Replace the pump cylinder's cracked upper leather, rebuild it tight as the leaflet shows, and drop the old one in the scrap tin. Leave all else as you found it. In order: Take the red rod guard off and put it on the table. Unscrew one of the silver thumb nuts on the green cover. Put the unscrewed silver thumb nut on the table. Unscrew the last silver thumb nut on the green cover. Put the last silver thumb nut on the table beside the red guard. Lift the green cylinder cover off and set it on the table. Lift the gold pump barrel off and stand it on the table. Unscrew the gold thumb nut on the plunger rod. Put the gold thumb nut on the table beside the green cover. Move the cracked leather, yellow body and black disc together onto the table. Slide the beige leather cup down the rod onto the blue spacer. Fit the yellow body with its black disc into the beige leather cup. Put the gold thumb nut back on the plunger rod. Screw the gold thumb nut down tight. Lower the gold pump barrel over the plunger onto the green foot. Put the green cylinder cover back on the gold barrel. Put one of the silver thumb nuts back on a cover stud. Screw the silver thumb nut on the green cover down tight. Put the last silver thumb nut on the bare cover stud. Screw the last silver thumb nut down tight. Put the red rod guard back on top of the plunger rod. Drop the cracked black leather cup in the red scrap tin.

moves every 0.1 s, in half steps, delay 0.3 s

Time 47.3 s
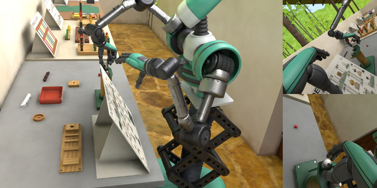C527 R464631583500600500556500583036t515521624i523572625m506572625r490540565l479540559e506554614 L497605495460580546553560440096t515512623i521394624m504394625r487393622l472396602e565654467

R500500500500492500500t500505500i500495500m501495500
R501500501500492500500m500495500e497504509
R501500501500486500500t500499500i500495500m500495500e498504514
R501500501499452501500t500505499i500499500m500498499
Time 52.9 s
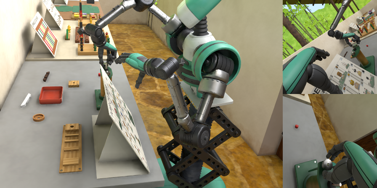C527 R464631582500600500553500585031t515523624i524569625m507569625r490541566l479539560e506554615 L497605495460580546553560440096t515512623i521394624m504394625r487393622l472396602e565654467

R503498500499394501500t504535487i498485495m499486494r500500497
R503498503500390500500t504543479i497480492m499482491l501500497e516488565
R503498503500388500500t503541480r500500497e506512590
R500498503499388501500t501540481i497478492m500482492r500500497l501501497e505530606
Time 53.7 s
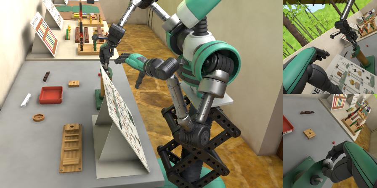C527 R463631582501600500433501575022t518528624i523565625m505564624r490540561l479540555e510556642 L497605495460580546553561440096t515512623i521394624m504394625r487393622l472396602e564655467

R501498501499388501500t497512497i499494499m501495499l500501498
R501498501499390501500t497508498i499495499m500496499r500501498l500501498
R503498503499396501500t498506499i500496499m501497499r500501498
R501498501497404500500t498504499i500497499m500497499r499501499l500501499e527540539
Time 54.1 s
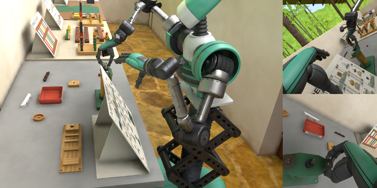C527 R464631582501600500400501502024t516527624i524566625m506566625r490541558l479540553e518568664 L497605495460580546553561440096t515512623i521394624m504394625r487393622l472396602e565654467

R501498501497408500500t499507498i499494498m500494498l500501500
R503498503497410500500t500511497i498492498m500492497e499538513
R501498501497418500500t501515496i498491497m500491496r500501500e484544502
R501496501497450500500t502520494i498488496m500488495
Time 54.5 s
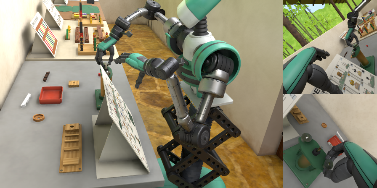C527 R464631582500600501426501433025t514526624i524566626m506567625r490542556l478541551e523578673 L497605495460580546553560440096t515512623i521394624m504394625r487393622l472396602e565654467

R501496501t502522493i498487496m500488495
Rt502524492i498487496m499487495
Rt502525492
Rt502518495i499490497m500490497
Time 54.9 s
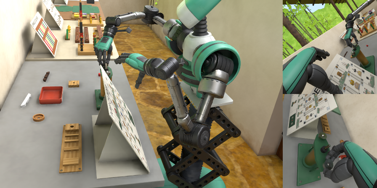C527 R464631582500600500464500407024t514527624i524565625m506567625r490543556l478542551e521583673 L497605495460580546553560440096t515512623i521394624m504394625r487393622l472396602e564655467

R501498501500504500500t501505499i500497499m501497499
R501498501500514500500t500499500i500501500m501500500
R501498501500546500500t500498500i499501500m500501500
R501500501501576499500t500498500i499502500m500501500
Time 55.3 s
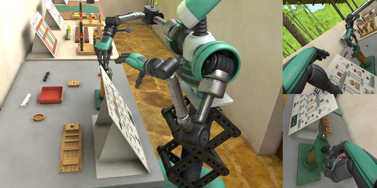C527 R464631582500600500464500407024t514527624i524565625m506567625r490543556l478542551e521583673 L497605495460580546553560440096t515512623i521394624m504394625r487393622l472396602e564655467

R500500500500592500500t501497500i499502500m500502500
R499500501500596500500i500503500m500503499
R499500501500600500500t500498500e473460464
R499500499501606499500m500501500
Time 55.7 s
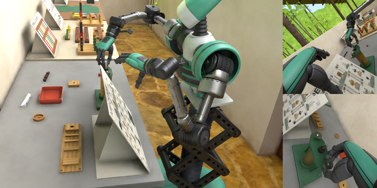C527 R464631582501600500430501428029t514525624i524569626m506570626r490543556l478542551e522581674 L497605495460580546553560440096t515512623i521394624m504394625r487393622l472396602e564655467

R499498499503610500500t500499500i500501500r500500501l500500501
R500500500503612500500r500499502l501498503e445450407
R500500500501612499500i500501500r500498506l500499503
R500500500503612497500t501499500r500499504l501498505e453470398
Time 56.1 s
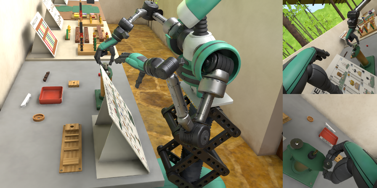C527 R464631582500600499400500496034t514523624i524571626m506572625r490543556l478542551e514572663 L497605495460580545553560440096t515512623i521394624m504394625r487393622l472396602e565654467

R503502500503612497500
R503502500503612497500r500500502e473476406
R503502500501610496500r500500502l500500502e487466408
R504498498501612496500r500500502e496466414
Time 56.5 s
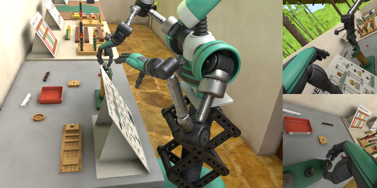C527 R463631583499600499430500572035t514521624i524572626m506572625r490541561l478540556e505566643 L497605495460580545553560440096t515512623i521394624m504394625r487393622l472396602e564655467

R504498498501604496500r500500502e494486431
R501498499501586496500r500499501e497492451
R503504500501574496500r500499501e512472440
R503500497499562499500e530450427
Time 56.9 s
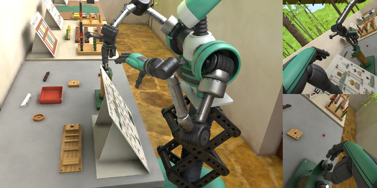C527 R464631583499600500506500600036t515521624i524572626m506572625r490541564l478539559e503560626 L497605495460580545553560440096t515512623i521394624m504394625r487393622l472396602e565654467

R500496497499534501500
R500494500500510500500e509488484
Rr500500501
Rl501500501
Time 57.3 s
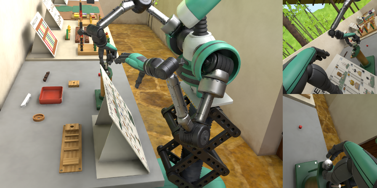C527 R464631583500600500554500584036t515521624i524572626m506572625r490540565l478539559e507554614 L497605495460580545553560440096t515512623i521394624m504394625r487393622l472396602e564654467

Rt500503500i500495500m500496500
R501500499500496500500t500504500i500494500m500495500
R501500499500494500500t500499500i500494500m500495500e497504509
R500500500500492500500t500506499i499497499m500498499e495508514
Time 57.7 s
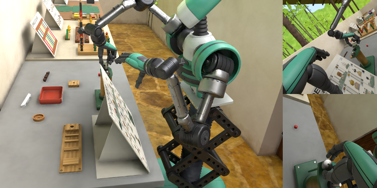C527 R464631583500600500555500583036t515521624i524572626m506572625r490540566l479539559e507553614 L497605495460580545553560440096t515512623i521394624m504394625r487393622l472396602e565654467

R500500503500480500500t501521495i498492497m499492497r500500498l500500498e498502514
R500500500499442501500t503534488i498486495m499487494r500500497
R501498501499408501500t504535486i498485494m499487494l501500497
R503498503499392501500t504537484i498483493m500486493r500500497
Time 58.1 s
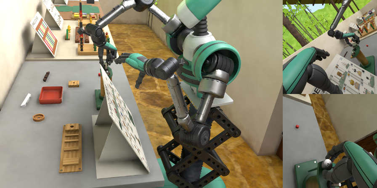C527 R464631583500600500550500586027t515523624i523565625m506566625r490540566l479539560e506554616 L497605495460580546553560440096t515512623i521394624m504394625r487393622l472396602e565654467

R503498503500388500500t504539482i497481493m500484493r500500497l501500498e515494569
R501498501500388500500t502537483i498481493m500485493r500500497l500500498e504518595
R500498503499390501500t501533486i498484495m500488495r500500497l500500498e505532609
R500498503497390503500t499527490i499487496m500490496l500500498e511542614
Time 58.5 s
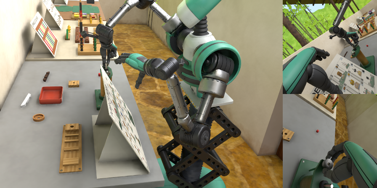C527 R463631582500600500485500599022t517527624i523565624m506564623r490540562l479539556e510550625 L497605495460580546553561440096t515512623i521394624m504394625r487393622l472396602e565654467

R499498501497390503500t499521493i498490497m500493497r500501497l500501498
R500498500499388501500t498516495i499492498m500495498l500501498
R500498500499388501500t498513497i499494499m500497499l500501498e537570609
R501498501499388501500t498511497i499493498r500501499
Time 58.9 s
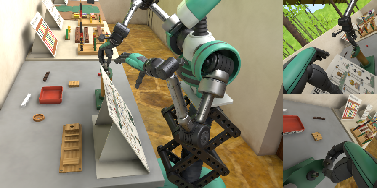C527 R464631582501600500417501556023t517527624i524566625m506565624r490540559l479539554e512558649 L497605495460580546553561440096t515512623i521394624m504394625r487393622l472396602e565654467

R501498501499390501500t499513496i498492498m500494498l500501499
R503498500497398503500t500518494i498489497m500492497r499501499e536552555
R503498500496404502500t502526490i498485495m500487495r499501499
R503498500497408500500t503532486i498481493m500484493r499502499
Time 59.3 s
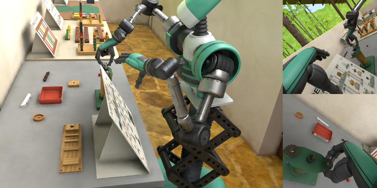C527 R464631582501600501403501477024t515527624i524566625m506566624r490541557l478541551e520573669 L497605495460580546553560440096t515512623i521394624m504394625r487393622l472396602e564654467

R501496501497410500500t504533486i497481493e493538507
R501496501497424500500t504534486i496479493m499481492e483538498
R503496500497458500500t504532488i496481494m499482493
Rt504528490i498484495m500485495
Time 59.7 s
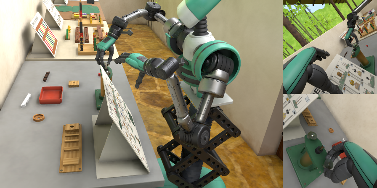C527 R464631582500600501441501419022t514528623i525565625m506566624r490543556l478541551e522581673 L497605495460580546553560440096t515512623i521394624m504394625r487393622l472396602e565654467

Rt503523492i499487496m501489496
Rt502516495i499491497m501492497
R503498500500502500500t501509498i499495499m500495499
R503498500500504500500t500502500i499499500m500499500
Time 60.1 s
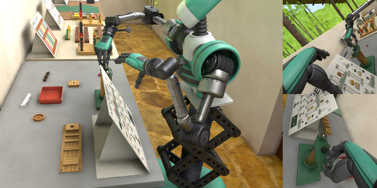C527 R464631582500600500465500406023t514528624i524565625m505566625r489543556l478541551e521583673 L497605495460580546553560440096t515512623i521394624m504394625r487393622l472396602e565654467

R503498500500520500500t500499500i500501500m499500500
R501500501501552499500i500501500m500501500
R501500501501580499500t501499500i500502500m500501500
R500500500503592500500t501498500i499502500m500502500
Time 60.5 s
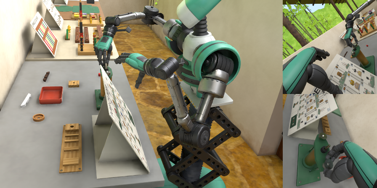C527 R464631582500600499462499408026t513526624i524566626m505567625r489543556l478541551e521583674 L497605495460580546553560440096t515512623i521394624m504394625r487393622l472396602e565654467

R499500501503594500500t501495500i499505499m500504499r500498502l500499501
R499500501500598500500m500505499r501497504l500499503
R497500500500608500500m501503500r500498507
R499500499503616500500m501500500l501499505
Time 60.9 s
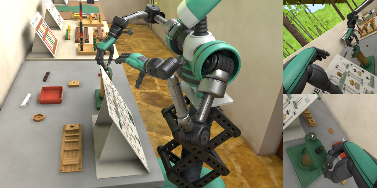C527 R464631582501600500417501444030t514524624i524569626m505570626r489543556l478541551e521580672 L497605495460580546553560440096t515512623i521394624m504394625r487393622l472396602e565654467

R499500499504618498500t501500500i500499500r500500504
R501500499503618500500m500499500l500500503e446456394
R501500499503618497500r500500502l500500502e456462392
R501498501503604497500r500500502e469472408
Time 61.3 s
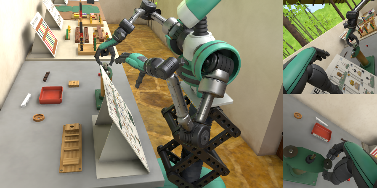C527 R464631582500600499402501522037t514521624i523573625m506573625r490540563l478540556e510572657 L497605495460580545553560440096t515512623i521394624m504394625r487393622l472396602e565654467

R503500500504560498500
R501498501503520500500l501500501
R501500501
hold
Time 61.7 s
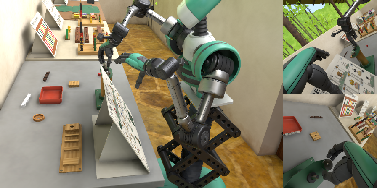C527 R463631582500600499446500584036t515521624i523572625m506573625r490540565l478540558e504566640 L497605495460580546553560440096t515512623i521394624m504394625r487393622l472396602e564654467

Rt500503500i501498500m500497500l500499501
R501500499500496500500t500504500i501497500m500495500
R500500500500494500500
R500498500500492500500t500503500i500497500m500495500
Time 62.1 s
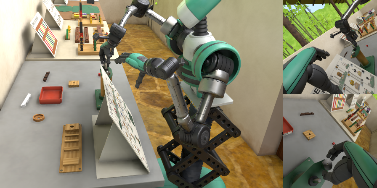C527 R463631582500600500449500586036t515521624i523572625m506572625r490540566l479540559e503566640 L497605495460580545553560440096t515512623i521394624m504394625r487393622l472396602e564654467

R501498501500480500500t500498500i500497500m500497500
R500500500499438499500i500497500
R500500500499400499500t501511498i499497500m500496499r500500499l500501499e535510580
R501498501499386501500t503530491i498489497m500487495r500500497l501500498
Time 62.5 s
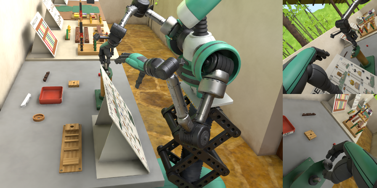C527 R463631582500600500444500583029t515524624i524568625m506566625r490540566l479539560e504566641 L497605495460580546553560440096t515512623i521394624m504394625r487393622l472396602e564654467

R503498500499384501500t505543481i497481493m499480490l501500497e553536599
R501498499499384501500i497479492r500500497l501500497
R501498499497386503500t502539482i497478492m499479490r500500497e556548580
R501498499496394502500t501535485i498480493m501481492r500500497l501500497
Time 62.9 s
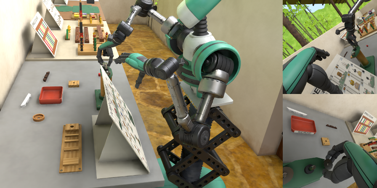C527 R464631582501600500403501526023t517527624i524567625m506565625r490540564l479539558e513571660 L497605495460580546553560440096t515512623i521394624m504394625r487393622l472396602e565654467

R501498499497402500500t500529489i499484495m502485494r500500497
R503496500497406500500t499522493i499488497m502489496r500500497l500500498
R504496498497408500500t498515496i498492498m500491497r500501497l500500498
R504494498497418500500t498508498i498495499m500493498l500501498
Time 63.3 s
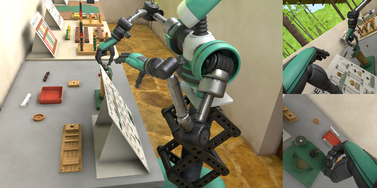C527 R464631582500600501415501447022t517528624i524566625m505564625r490540561l479539555e522580673 L497605495460580546553560440096t515512623i521394624m504394625r487393622l472396602e565654467

R503492500497450500500t499506499i499497499m501495498
R501492501t501505499i499498499m501496498r499501499l500501499
R503494500t501504499r499502500l500501500
R503494500t502507498i499496499m500494497
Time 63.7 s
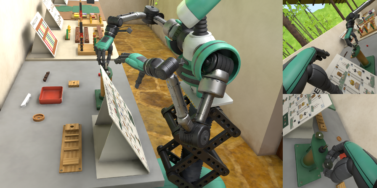C527 R464630582500600500461500408024t513527624i524566625m506566626r490541557l479540552e521584673 L497605495460580546553560440096t515512623i521394624m504394625r487393622l472396602e565654467

Rt502513497i499493499m500491497
Rt503521494i499489497m499487495
Rt504529490i498486495m499484493r500500499
Rt503527491i498487496m499485494l500501499
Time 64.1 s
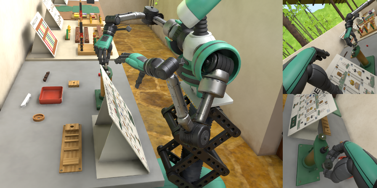C527 R464629582500600499464499407025t514526624i524566625m506566625r490542557l478541552e521584673 L497605495460580546553560440096t515512623i521394624m504394625r487393622l472396602e565654467

R503496500t503523493i498489497m500486495
R503484500t503522493i498490497m500487495r500501499
R503472506500498500500t503519495i498492498m501490496
R508466521500494500500t502514496i499494498m500492497
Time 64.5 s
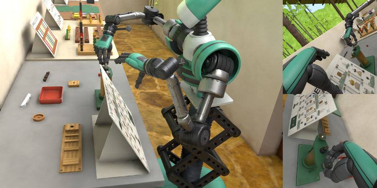C527 R464629582500600499464499407023t514527624i524565625m505565625r490542557l478541552e521584673 L497605495460580546553560440096t515512623i521394624m504394625r487393622l472396602e565654467

R511476541500490500500t501511497i499495498m500493497
R516512565501482501500t500509498i499496499m500495498
R518550580501478501500t500508498i499495499m500494498
R518572580500478500500t501515496i499493498m500491497
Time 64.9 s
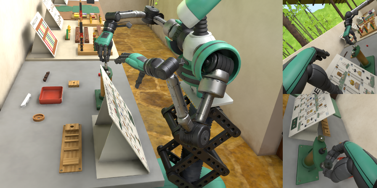C527 R465624585500600499467499406024t515527624i524566625m506565625r490543556l478542551e523584675 L497605495460580546553560440096t515512623i521394624m504394625r487393622l472396602e565654467

R518582572500480500500t501519495i499491498m500490496
R516588562500482500500
R513594553500484500500
R510598545500488500500t501517495
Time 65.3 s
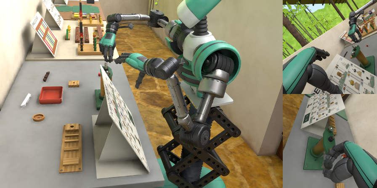C527 R468635601499600499482499402024t515526624i524566625m506565625r490543556l478542551e534593683 L497605495460580546553560440096t515512623i521394624m504394625r487393622l472396602e565654467

R508598535500492500500t500515496i498493498m500492497
R505590521500494500500t500513496i498494498m500493497
R502578510t500512497
R500560503i499495498
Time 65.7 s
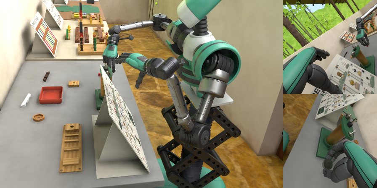C527 R471656612499600499493499400024t515526624i524566625m506565625r490543556l478542551e538597685 L497605495460580546553560440096t515512623i521394624m504394625r487393622l472396602e565654467

R500546500501500501500t501516496i499493498m500492497
R501532499t501520494i499491497m500490496
R501520499t501522493i499490497m500489495
R500510500t501522493
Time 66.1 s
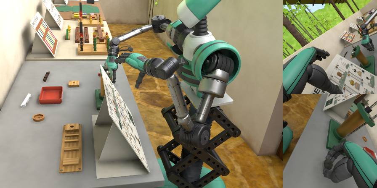C527 R472672614500600499495499400024t515526624i523566625m506564625r490543556l478542551e536599684 L497605495460580546553560440096t515512623i521394624m504394625r487393622l472396602e565654467

hold
hold
Rt501516496i498493498m500492497
Rt500505499i500498499m500498499
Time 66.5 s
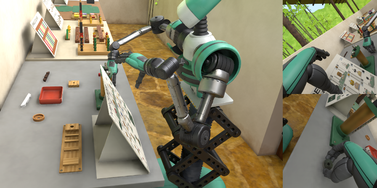C527 R472676614499600500495500400023t515527624i524565625m506564625r490543556l478542551e535600683 L497605495460580546553560440096t515512623i521394624m504394625r487393622l472396602e565654467

Rt500499500i500501500m500501500
Rt500499500i500501500m500501500
Rt500498500i500502500m500501500
Rt500498500i500502500m500502500
Rt500494500i500507500m500508500r500499502l500499501
Rt500493500i500508501m500510500r500498503l501498503
Rt500495500i499506500m500507500r500497505l501497504
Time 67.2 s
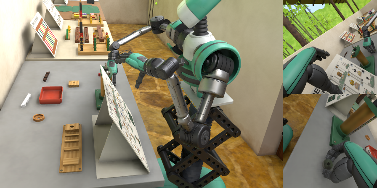C527 R472676614499600500495500400028t515524624i524568625m506567625r490543556l478542551e535600683 L497605495460580546553560440096t515512623i521394624m504394625r487393622l472396602e565654467

Ri499502500r500499506l501499505
hold
Rr500500504l500500503
Rr500500502
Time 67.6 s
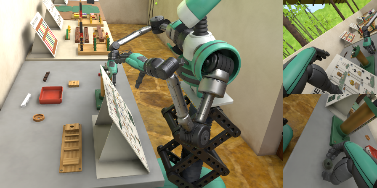C527 R472676614499600500495500400043t515518624i524576625m506576625r490540560l479539555e535600683 L497605495460580546553560440096t515512623i521394624m504394625r487393622l472396602e565654467

R500498500r500500502l500500502
R500490500r500500501
R500464500
R501436499500502500500
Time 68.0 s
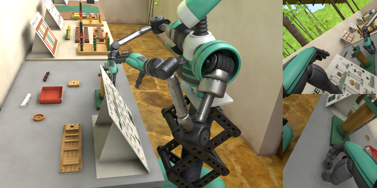C527 R472676614499600500495500400044t515517624i524576625m506576625r490541565l478539559e535600683 L497605495460580546553560440096t515512623i521394624m504394625r487393622l472396602e565654467

R501410496500506500500
R500396489500512500500
R501392479501520499500
R500394470500530497500
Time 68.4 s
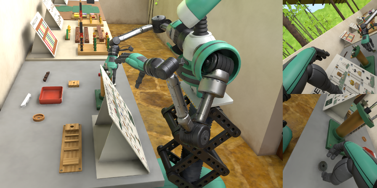C527 R472663614499600499493499400044t515517624i524576625m506576625r490541566l478539559e539598685 L497605495460580546553560440096t515512623i521394624m504394625r487393622l472396602e565654467

R499398460500542497500
R498404449501554499500
R498414435501566499500e477472489 Le499500499
R498424426500576500500
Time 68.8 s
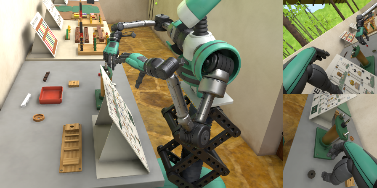C527 R471640608499600500471500404044t515517624i524576625m506576625r490541566l478539560e540596686 L497605495460580546553560440096t515512623i521394624m504394625r487393622l472396602e565654467

R496436422500584500500
R496452419499584499500
R496466417499586499500
R496474411499592499500e405416397
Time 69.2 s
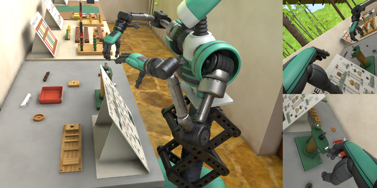C527 R471624593500600501425501433044t515517624i523576625m506576625r490541566l478539560e532588681 L497605495460580545553560440096t515512623i521394624m504394625r487393622l472396602e565654467

R496486408500596500500e407412371
R496496408500596500500e417424348
R497506415500586500500e434450348
R499516428501574499500e455470361
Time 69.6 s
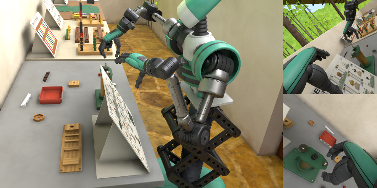C527 R470618574501600500400501495044t515517624i523576625m506576625r490541566l478539560e512571660 L497605495460580545553560440096t515512623i521394624m504394625r487393622l472396602e565654467

R498522449500554500500e471490396
R499526469500536500500
R500518486500518500500
R501508496500506500500
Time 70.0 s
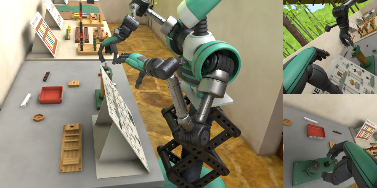C527 R469621558500600500412500548044t515517624i523576625m506576625r490541566l478539560e502564632 L497605495460580545553560440096t515512623i521394624m504394625r487393622l472396602e565654467

hold
hold
R497518500
R496538499
